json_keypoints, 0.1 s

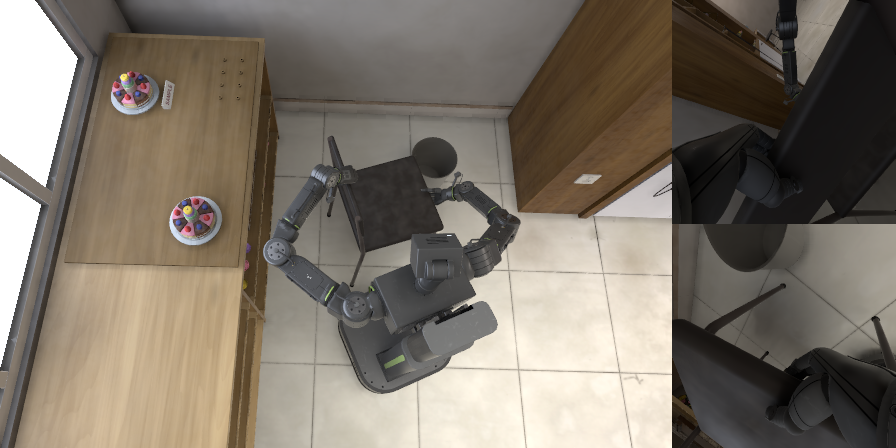R 498 -325 492, 50 87 0, 1 0 -100, 28, tips 14 21 104, 17 62 106, 3 62 106, -10 62 102, -23 73 92. L 546 34 808, 30 -5 -95, 16 99 0, 14, tips 16 -24 104, 18 -51 106, 4 -50 105, -10 -48 102, -23 -47 92. Base. Camera -114 392 2434, 30 -15 -94, -38 -92 2
{"right": {"points": [438.3, -428.7, 492.1, 498.0, -324.7, 516.6, 498.6, -324.8, 468.2], "thumb": [14.2, 21.3, 104.0], "index": [17.2, 62.5, 106.0], "middle": [2.7, 62.1, 105.5], "ring": [-10.4, 61.9, 102.1], "little": [-22.9, 73.1, 92.3]}, "left": {"points": [510.0, 39.7, 922.0, 548.8, 50.6, 807.7, 543.5, 17.3, 807.7], "thumb": [15.8, -23.9, 104.4], "index": [18.3, -50.6, 106.0], "middle": [3.6, -49.9, 104.9], "ring": [-10.5, -48.5, 102.2], "little": [-23.1, -46.5, 91.6]}, "base": [0.0, 0.0, 0.000]}

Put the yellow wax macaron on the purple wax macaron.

{"right": {"points": [438.5, -430.3, 493.4, 498.2, -326.3, 511.0, 498.8, -326.4, 477.4], "thumb": [18.6, 61.0, 82.2], "index": [16.8, 33.5, 95.5], "middle": [3.6, 45.8, 100.1], "ring": [-10.2, 55.1, 100.8], "little": [-23.5, 73.0, 92.3]}, "left": {"points": [505.5, 38.7, 925.0, 544.3, 43.2, 811.1, 541.3, 23.3, 811.0], "thumb": [19.0, -64.8, 80.1], "index": [16.3, -26.0, 93.5], "middle": [4.3, -39.8, 99.2], "ring": [-9.8, -42.5, 99.7], "little": [-22.7, -45.6, 91.1]}, "base": [0.0, 0.1, 0.000]}
